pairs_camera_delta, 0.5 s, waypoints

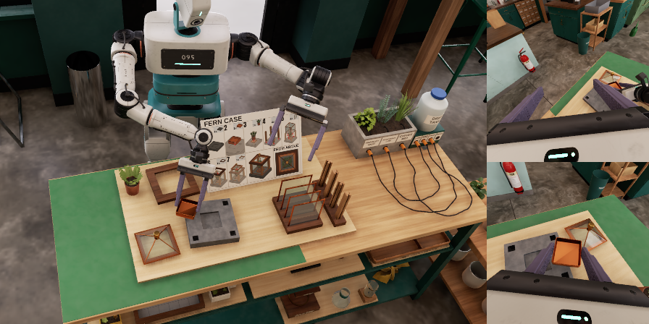R -202 159 1801, -24 97 10, -97 -24 7, 69. L 153 -40 1608, -38 92 -4, -91 -37 19, 128. Base. Camera 1600, 11 -65 -75

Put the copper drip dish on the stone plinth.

R: position x=+74 y=+0 z=-2 rotation rx=+2.5 ry=-13.8 rz=-16.2 grip=-6 | L: position x=+0 y=+0 z=+0 | base forward=+0 left=+0 turn_left=+0.0
